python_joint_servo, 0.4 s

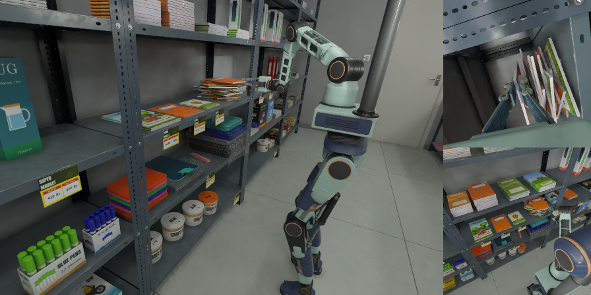R joints 33 59 -16 99 -34 -79 114, 656 -383 1063, 99 -11 1, 0 -1 -100, 6. Torso joints 429. Base. Camera -39 1193 1263, 44 -82 -38, -87 -49 5
arm.servo_j([0.574, 1.030, -0.280, 1.722, -0.601, -1.374, 1.991])
arm.gripper.move(0.006)
torso.move(0.429)
base.move(0.000, 0.000, 0.000)

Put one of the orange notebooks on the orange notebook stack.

arm.servo_j([0.577, 1.024, -0.276, 1.724, -0.600, -1.385, 1.992])
arm.gripper.move(0.000)
